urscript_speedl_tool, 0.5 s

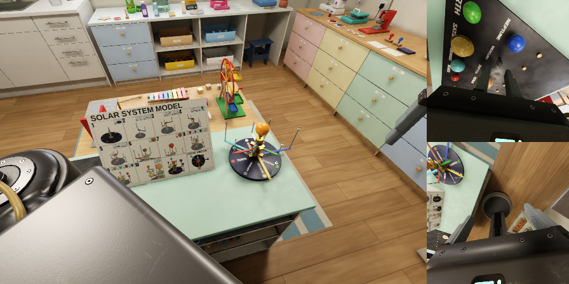R 327 210 167, 0 100 0, 81 0 -59, 110. L -732 611 189, 22 97 14, -54 0 84, 30. Base. Head 36 48. Camera 682, 0 74 67, 100 0 0

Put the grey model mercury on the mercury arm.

speedl(in_tool([0.000, 0.000, 0.000, 0.00, 0.00, 0.00]), a=5) # right
rq_move(0) # right
speedl(in_tool([0.003, 0.002, 0.019, 0.00, 0.00, 0.00]), a=5) # left
rq_move(185) # left
set_base([0.000, 0.000, 0.000])
set_head([0.00, 0.00])
